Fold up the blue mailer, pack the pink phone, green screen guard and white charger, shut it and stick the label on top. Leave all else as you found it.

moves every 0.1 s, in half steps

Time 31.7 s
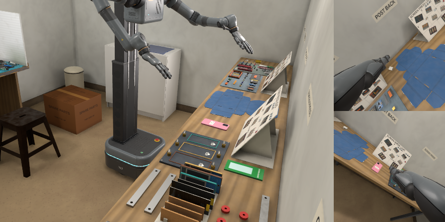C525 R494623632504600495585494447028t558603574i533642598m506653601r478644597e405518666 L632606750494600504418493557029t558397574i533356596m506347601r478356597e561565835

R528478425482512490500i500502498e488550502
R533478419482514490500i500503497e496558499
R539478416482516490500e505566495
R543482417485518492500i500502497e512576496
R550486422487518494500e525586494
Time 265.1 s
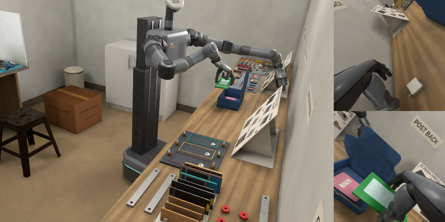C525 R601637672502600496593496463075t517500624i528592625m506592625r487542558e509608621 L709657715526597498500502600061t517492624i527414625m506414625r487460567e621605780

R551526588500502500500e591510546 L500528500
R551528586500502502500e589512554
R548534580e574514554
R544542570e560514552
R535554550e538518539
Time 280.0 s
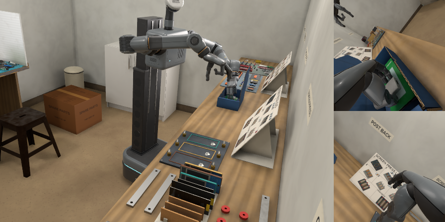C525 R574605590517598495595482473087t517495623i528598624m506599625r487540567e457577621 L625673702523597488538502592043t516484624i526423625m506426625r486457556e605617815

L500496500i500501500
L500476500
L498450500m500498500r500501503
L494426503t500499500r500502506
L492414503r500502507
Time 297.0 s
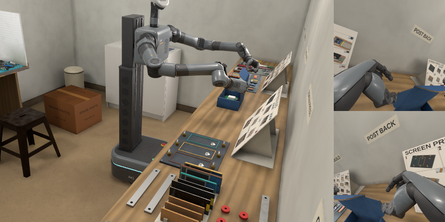C525 R620633641534550580592499461018t517522623i526570625m506544575r487540567e493610632 L660633731466550420408500539019t517478623i526429625m506457575r487460566e577613827

hold
L502502500
R502500502
hold
hold
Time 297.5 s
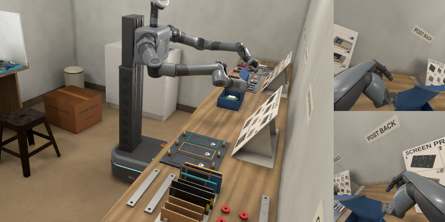C525 R620633642534550580592499462018t517522623i526570625m506544575r487540567e493610632 L660633732467550420408499538019t517478623i526429625m506457575r487460566e577613827

hold
hold
R505512518 L490510483
R511522535500498500500 L479520469
R514526542500496500500 L477526463
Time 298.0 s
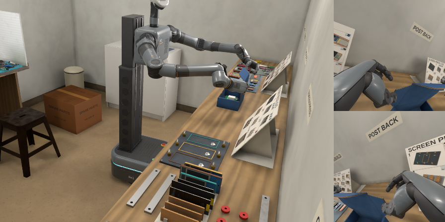C525 R622636646533550580593499463018t517522623i526570625m506544575r487540567e494611633 L657636727467550420408499538019t517478623i526429625m506457575r487460566e577614827

R514524540500494500500t500503500i500498500 L477524463t500498500i500503500
R512522539500494500500t500505500i500496500e513504506 L477522465t500496501i499505500
R511520535t500505500 L479518469i499505500
R505510521t500504500i500496500 L487512482t500496500i499505500
Rt500504500i500496500 L495504495t500495500i499506500
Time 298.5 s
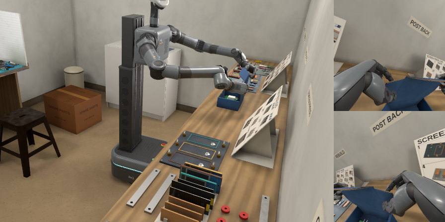C525 R624641655530550581594499465010t517528623i525566625m506544575r487540567e497613634 L653641720467550420408500538011t517474624i525435625m506457575r487460566e576616825

Ri500496500 Lt500495500i499506500
Rt500504500i500496500 L500500500t500495500i499506500
Rt500504500i500496500 Lt500495500i499506500
Rt500504500i500495500 Lt500495500i499506500
R500500500t500504500i500495500 Lt500495500i499506500
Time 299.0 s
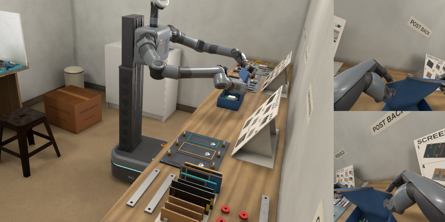C525 R624641655530550581594499465003t517533623i525560625m506544575r487540567e497613634 L653641720467550420408499538000t517467624i524443625m506457575r487460566e576616825

Rt500504500i500495500 Lt500495500i499506500
R500500500t500504500i500495500 Lt500494500
Rt500504500 Lt500498500
Rt500504500i500500499 Lt501495498i500506498m500500499
Rt500504500i500501500 Lt501490496i499510496m500500497r500500497
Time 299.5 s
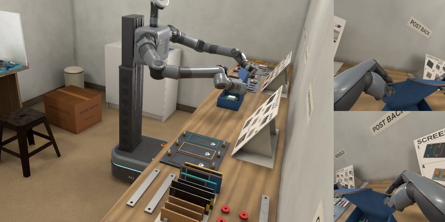C525 R624641654530550581594499465000t517538624i524556625m506544575r487540567e497613634 L653641720467550420408499538000t517464624i524449625m506457574r487460566e576616825

Rt500503499i499495499m500500499r500500499 Lt502486495i499512495
Rt500507497i499489497m500500497r500500497 Lm500500497r500500497
Rt501510496i499486495 Lt502486495i499509496m500500497r500500497
Rt501511496m500500497r500500497 Lm500500497r500500497
Rt502512496m500500497r500500497 L500500502m500500497
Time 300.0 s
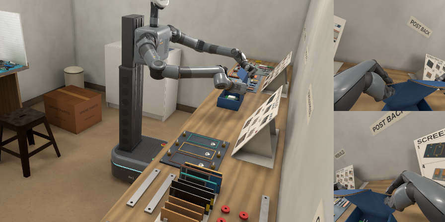C525 R624641655530550581594500465000t517539623i524553625m506544572r487540564e497613634 L653641720467550420408499538000t516465624i524451624m506457569r487460561e576616825

R498498500m500500497r500500497 L501498504m500500497r500500497
Rm500500497r500500497
Lm500500497r500499497
Rm500500497r500500497
hold
R496500499498508500500 L499500504500492500500i499508497m500499498r500499499
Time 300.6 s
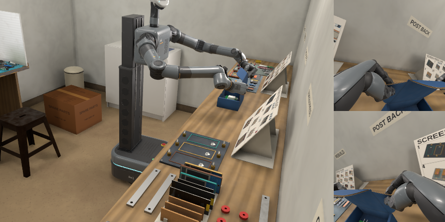C525 R624641655530550581594500465000t517539623i524553625m506544567r487540559e497613634 L653641720467550420408499538000t516465624i524451624m506456565r487459558e576616825

R490500501498522500500m500500497r500501498 L493500505500478500500e493478539
R486500502498530500500 L487500508500472500500
R484500504500528500500e467472484 L483500506500476500500
R487500506502524500500t501511496m500501498r500502499 L484500502498478500500
R490502512502522500500 L486500498498478500500
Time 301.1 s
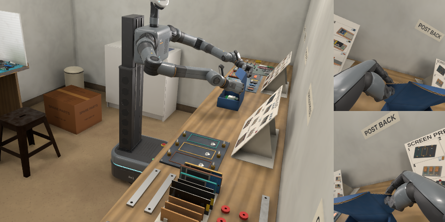C525 R622641655546551573585500447000t517540623i524553625m506544564r487541557e489607630 L651641721482551416402499520000t516464623i524450625m506455564r487458557e573615834

R488502516500528498500 L483500496500474498500
R486500516500534498500 L481498497500468498500
R486500516502536498500e481596539 L479498495498464498500
R490500518502536498500e492584544 L481498493498464498500
R493500519500538498500e501578546 L480498491498466500500
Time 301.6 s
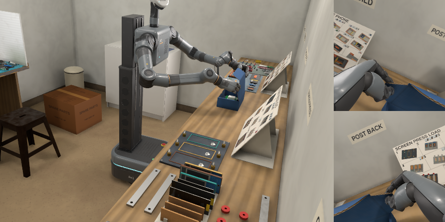C525 R619641657567551555564500423000t515542622i524554625m506545563r486543556e482629638 L647641722510551414401499488000t515462623i524450625m506455564r487458557e564635830

R493500521500538498500t504508498i499487495 L480496489498466500500
R493500523502536498500 L480496489498466498500
R495500525502534498500 L480498487500466498500t505489497i499511496r500499499
R496502527500534500500t504505498 L480498485500466500500
R500500528500532500500 L483496480500470500500
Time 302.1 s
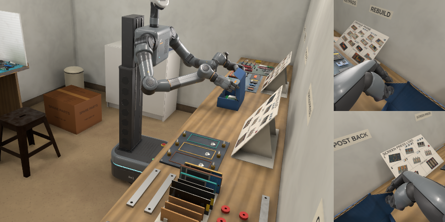C525 R617641660582550529533499406000t516544622i524555626m506545563r486543556e486644650 L644641721537550422410499457000t515461623i524448625m506455564r486457556e557647819

R508496529500522500500 L486494474500480498500
R510498531500512500500e527508520 L486496470500488498500e501504465
R503502536500508500500 L476500473500492500500e498504474
R495502537500506500500 L468502476500494500500e493508479
R493504539500504500500 L466504477500496500500e491510481
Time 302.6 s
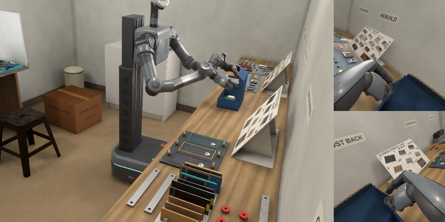C525 R617641665585550517520500402000t518539623i524556626m506545563r486543556e491648656 L641641717548550428417500445000t517462623i524446626m506455564r486457556e556649811

R491508538500502498500 L469508478500498498500e490508487
R488516532499498496500 L467512484497502496500
R484520529497496494500 L466518491497504494500t501490496i499517493
R482524527497494494500 L469522494497504494500
R483526525497494494500t499511496i498481492 L471526496497506494500
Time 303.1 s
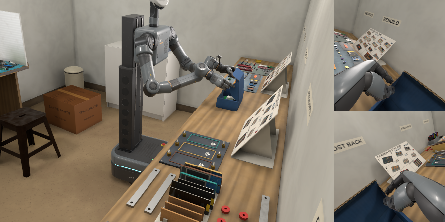C525 R613643670588546512515497401000t519537624i525559627m506545563r486543556e487651659 L634643717553546429419502441000t518462623i524442627m506455564r486457556e551652812

R483530523497494496500 L473530498499506494500
R485532520499494496500 L475532497499506496500
R486534516499494496500 L480534499500506498500
R488536514497494496500e473504498 L482536499500506498500e485506520
R488536512498494498500e475502495 L484538500500504498500e486506518
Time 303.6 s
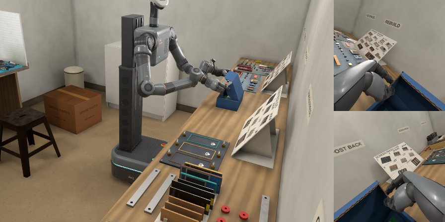C525 R606649673591540511515492401000t517537624i525559626m506545563r486543556e479653660 L627649719556540427419506442000t517463623i524442627m506455564r486457556e545655817

R490536512500494500500e478502499 L486538500500504498500e484506516
R493536511500496500500 L488538500e486504512
R493536509500496502500 L490538499e487504510
R493536505 L492540503e490504512
R496532503 L496536503
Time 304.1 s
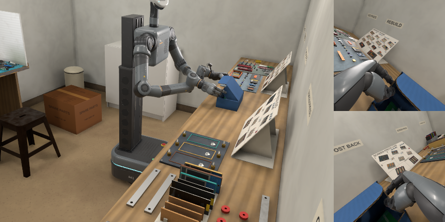C525 R603656674592538511515491402000t516537623i524558626m506545563r486543556e474654660 L624655721556538427419508442000t517464623i524444626m506455564r486457556e541657821

R501522504t503512497 L500524500
hold
L502510498
hold
L502502500500500500500
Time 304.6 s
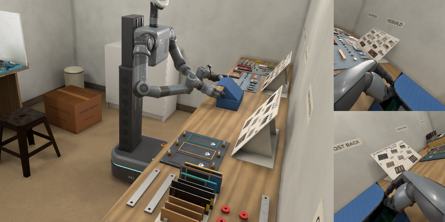C525 R602658674592538512516492402000t516536624i524556625m506545563r486543556e473654660 L624658722556538427419508442000t517465623i524445626m506455564r486457556e540657821

hold
hold
hold
hold
L502500500500500500500
hold
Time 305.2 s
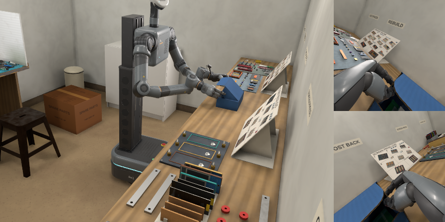C525 R602658674592538512516492402000t517536624i524556625m506545563r486543556e473654660 L624658722558537427420508441000t517465623i524445626m506455564r486457556e540657821

hold
L500502500
Rt503512497i499485495 Lt500492498i499510496
Rt503511497i499486495 Lt500499500i500502500
Rt503510497 Lt500501500i500499500
Rt502510497i499487495 Lt500501500i500499500
Lt500502499i500499499
Lt500502500i500496500
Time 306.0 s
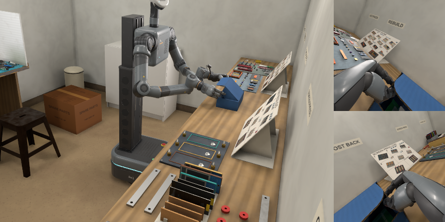C525 R602658674591539512516492402000t517536624i524556626m506545563r486543556e473654660 L624658722558537427420508441001t517468624i524445626m506455564r486457556e540657821

Lt500507499i501488498m500501503r500501503
Ri499488496 Lt500509500i501488497m500500506r500502506
Lt500506500i502485496m500500506r500502507
Rt502510497 Lt500501500i501495499m500500506r500502507
R503504504501504504500 Lt500497500i500501501m500500505r500501505
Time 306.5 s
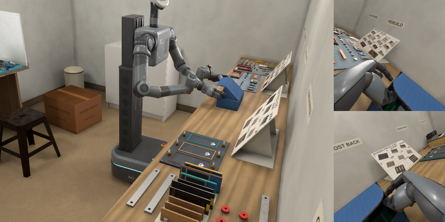C525 R602659674591539512516492402000t517535624i524556626m506545563r486543556e473654660 L624658722557537427420508441016t517476623i526431623m506456569r487459562e540657821

R503502506505516507500 Lm500500504
R503500508508528511500 L499498504500502502500i500504501m500500503
R503500508508532515500 L487492510503504504500r500500501
R503500510508528513500 L478486517503504504500t500499500
R501500506505516507500 L475478522
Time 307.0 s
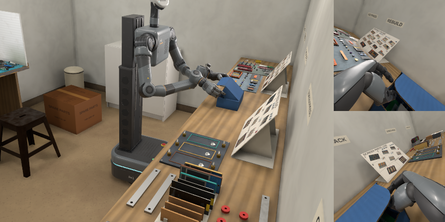C525 R602658674589546494494498400000t517537624i524554625m506545563r486543556e482659671 L621657724555539426418507443011t517473623i525435625m506456575r487460566e539657824

Re510500503 L482478531
L501484546
L514484553502502500500t500504500i501495500e499482549
Rt501508498i499491497 L515478546507506503500t500510500i501490500e511474547
L512470531513512508500t499514500i501487500e524468539
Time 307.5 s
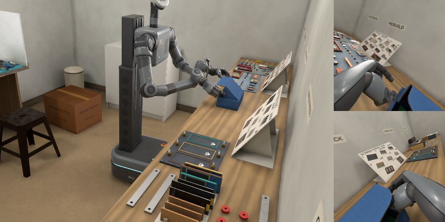C525 R602658675588547492492499400000t518537624i524553625m506545563r486543556e483659671 L621651735553542426417508445016t517476623i526431625m506456575r487460567e537654835

L506464511522516511500t500511500e538464527
L504460499526520512500t500506500e551458519
L501458496528522512500
L501456496528522512500
L501456494528520514500
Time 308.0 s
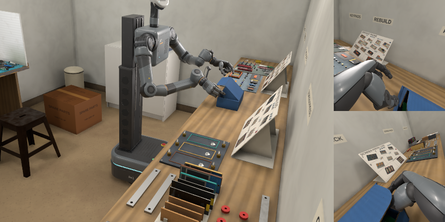C525 R602658675588547492492499400000t517536624i524553625m506545563r486543556e483659671 L621641736534563430407508463031t517486623i526422625m506456575r487460567e550642840

L501458492526520514500
L503460492526522514500
L503464490528522514500
L500468486528522514500
L499472478526522512500e550450471
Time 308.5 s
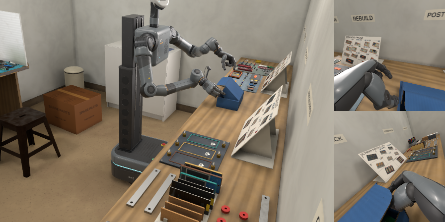C525 R602658675588547492492499400000t517536624i524553625m506545563r486543556e483659671 L621632734513581443402503482031t517486624i526422625m506456575r487460567e564629836

L496476460526522510500
L494484442527524508500
Rt500509497i499492496 L491496424527524508500
L488506415525524508500
L487510411525524507500
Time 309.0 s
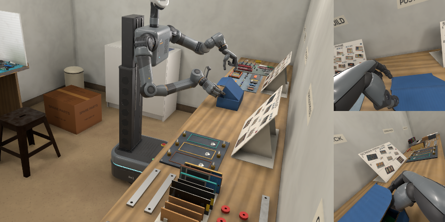C525 R602658675588547492492499400000t517537624i524553625m506545563r486543556e483659671 L618629718493594466400494506031t517486624i526422625m506456575r487460567e577619818

L487510411525524507500
L485510411525526507500
L484512413525526507500
L486512413523524507500e502456401
L486512413523524507500e494452400
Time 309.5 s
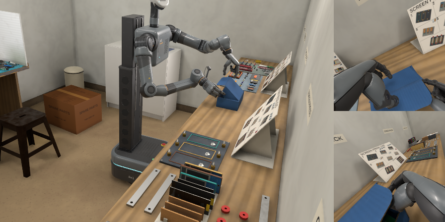C525 R602658675588547492492499400000t517537624i524554625m506545563r486543556e483659671 L614633695481598493405483527031t517486624i526422625m506456575r487460567e581609791

L484514419523522507500
L486520433519518507500
L495526462511510508500
L500530488505504509500
L502530500503500510500
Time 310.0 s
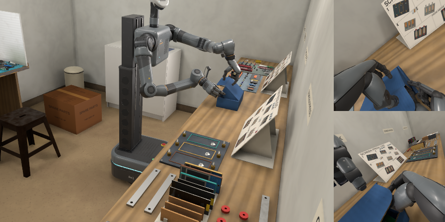C525 R602658675588547492492499400000t517537624i524553625m506545563r486543556e483659671 L611638681474596511411471536031t517486624i526422625m506456575r487460567e577602772

L500526502503498508500
L500514500
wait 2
Rt500506498i499493497
Rt500503499i500497499
Rt500499500i500501500
Rt500499500i500501500
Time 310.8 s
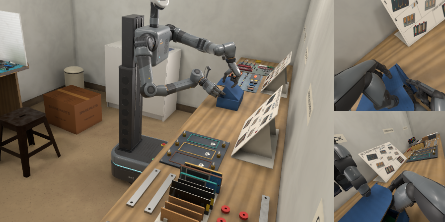C525 R602658675588547492492499400000t517536624i524554625m506545563r486543556e483659671 L611642681469594513412467535031t517486624i526422625m506456575r487460567e576603770

Rt500498500i500502500
Rt500498500i500502500
Rt500496500i500505500m500500501
Rt500493500i501509500m500499505r500499505
Ri501507500m500500506
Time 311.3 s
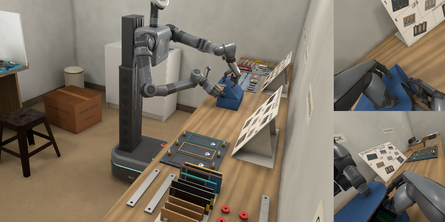C525 R602659675588547492492499400006t517530624i525562625m506544566r487542558e483659671 L611642681469594513412467535031t517486623i526422625m506456575r487460567e576603770

Rm500500506r500499505
Rt500499500m500500506r500499505
Rm500500505r500499505
Rm500499504r500499504
hold
Rr500499501
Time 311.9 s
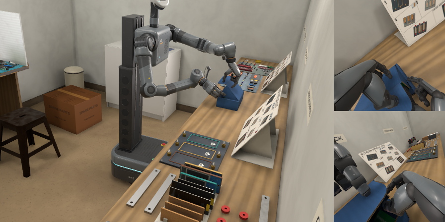C525 R602659675588547492492499400009t517528624i525564625m506544574r487541566e483659671 L611642681469594513412467535031t517486623i526422625m506456575r487460567e576603770

R488490502m500500501
R474480504
R466474501
R463474493
R464480475
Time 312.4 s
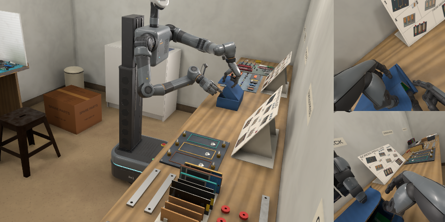C525 R596653674588547492492499400009t517528624i525564625m506544575r487540566e478660670 L611642682469594513412467535031t517486623i526422625m506456575r487460567e576603770

R469488454t500499500i500501500e462488471
R479490450498492502500t500493500i501507500e462480461
R490492459497482507500t500488500i501512500e466476458
R498490470495474509500t500486500i501514500e469472456
R503490477495468511500i501510500e471466452
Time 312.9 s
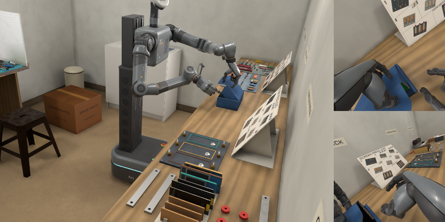C525 R591651664586551502504496400025t517518624i526575625m506544575r487540566e468654660 L611642681469594513412467535031t517486623i526422625m506456575r487460567e576603770

R505490481496466513500e475462451
R508490483496466513500e479458450
R508490483496464513500e482452448
R509488480496464513500e484446448
R509490480496464513500e488438447
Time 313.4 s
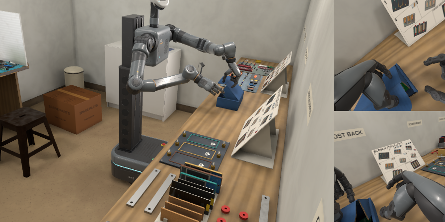C525 R593649660575561526537495407032t517513624i527580625m506544575r487540566e463642647 L611642681469594513412467535031t517486623i526422625m506456575r487460567e576603770

R509490480495464511500e493432449
R509490480493466511500
R509490480494466513500
R511492480496464513500
R514494482496464513500
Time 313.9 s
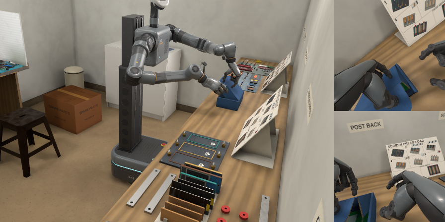C525 R595647655555570545566496425032t517513624i527580625m506544575r487540566e463623634 L611642681469594513412467535031t517486623i526422625m506456575r487460567e576603770

R514496482494466513500
R516498482493466511500
R518498483491466507500
R518500483487466506500
R520504485484466504500
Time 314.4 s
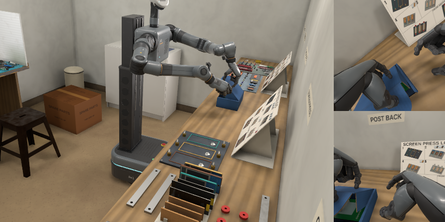C525 R598646651535577553585498448032t517513624i527580625m506544575r487540566e471605628 L611642681469594513412467535031t517486623i526422625m506456575r487460567e576603770

R522506487484466504500
R525508490484466504500
R525508492484466504500
R527508492484466504500 Lt499499501
R527510492482464505500
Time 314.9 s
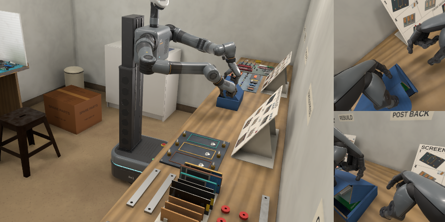C525 R605649648514586549598495481032t517513624i527580625m506544575r487540566e484606629 L611642681470594513412467535031t517486624i526422625m506456575r487460567e576603770

R527510492482464505500
R529508494484466502500
R528508498484466502500
R529512502484466504500
R538522513486474504500 Lt500500499
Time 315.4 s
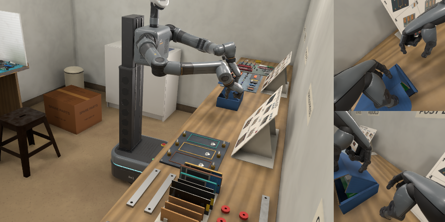C525 R612652646496593538599498514032t517513624i527580625m506544575r487540566e501608634 L611642681469594513412467535030t516486624i526422625m506456575r487460567e576603770

R552536527492484501500 Lt501500499
R557550542496492501500
R554558553
R537556549
R518550540e515516518
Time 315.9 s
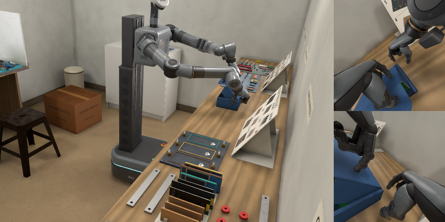C525 R625665657492594534597500522032t517513624i527580625m506544575r487540566e517613645 L611642682469594513412467535031t517486624i526422625m506456575r487460567e576603770

R498536529
R485520522
R486508514
hold
R498500502
